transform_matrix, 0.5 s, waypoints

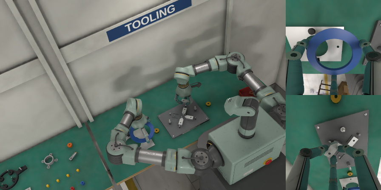R 512 20 91, 0 -1 -100, -71 70 -1, 27, tips 0 -23 147, 17 10 146, -18 10 146. L 472 332 80, 0 0 -100, 50 -87 0, 138, tips 0 80 147, 67 -36 148, -66 -35 148. Base. Camera -482 547 1535, 62 -18 -76, -45 -88 -16
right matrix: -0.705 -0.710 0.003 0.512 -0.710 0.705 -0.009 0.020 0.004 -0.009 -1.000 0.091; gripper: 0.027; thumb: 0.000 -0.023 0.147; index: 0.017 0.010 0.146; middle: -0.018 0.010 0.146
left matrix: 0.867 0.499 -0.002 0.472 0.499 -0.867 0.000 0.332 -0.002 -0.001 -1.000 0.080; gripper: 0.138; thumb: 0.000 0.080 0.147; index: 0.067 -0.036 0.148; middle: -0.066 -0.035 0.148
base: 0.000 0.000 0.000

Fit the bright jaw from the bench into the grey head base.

right matrix: -0.711 -0.704 0.006 0.496 -0.704 0.711 -0.004 0.099 -0.002 -0.007 -1.000 0.054; gripper: 0.012; thumb: 0.000 -0.016 0.144; index: 0.013 0.003 0.143; middle: -0.019 0.007 0.146
left matrix: 0.872 0.490 -0.005 0.471 0.490 -0.872 -0.001 0.331 -0.005 -0.001 -1.000 0.081; gripper: 0.122; thumb: -0.002 0.046 0.152; index: 0.042 -0.017 0.152; middle: -0.035 -0.010 0.150
